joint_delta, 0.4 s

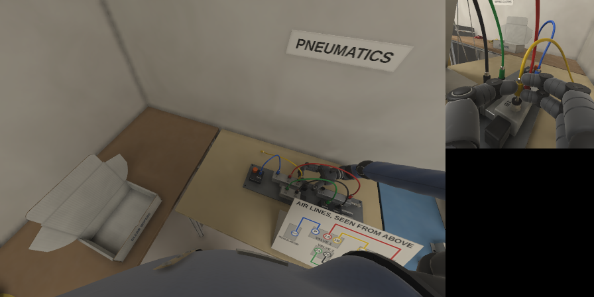R joints 48 64 -97 76 -18 77 108, 568 -406 97, -8 99 -9, 99 9 10, 4, tips 0 -15 159, 15 11 160, -15 12 161. Torso joints 915. Base. Camera 130 -9 922, 60 2 -80, 2 -100 -1

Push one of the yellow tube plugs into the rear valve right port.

R497494499490501504496496t500515490i500489494m500485492
